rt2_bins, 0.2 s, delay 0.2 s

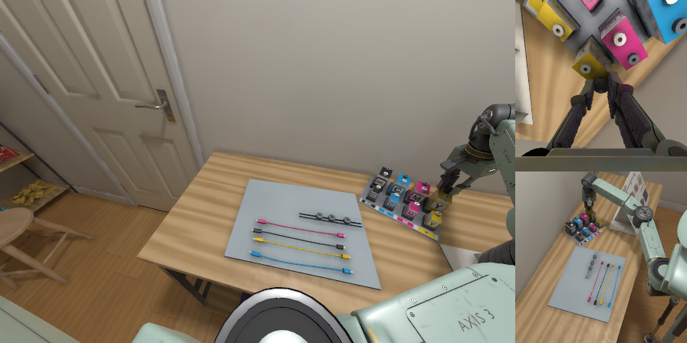R 791 -444 109, 12 -23 -97, 89 45 1, 20. Base. Head 19 43. Camera 235 27 523, 69 24 -68, 33 -95 0

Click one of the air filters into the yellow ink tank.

0 128 128 125 128 128 128 189 128 128 128 128 128
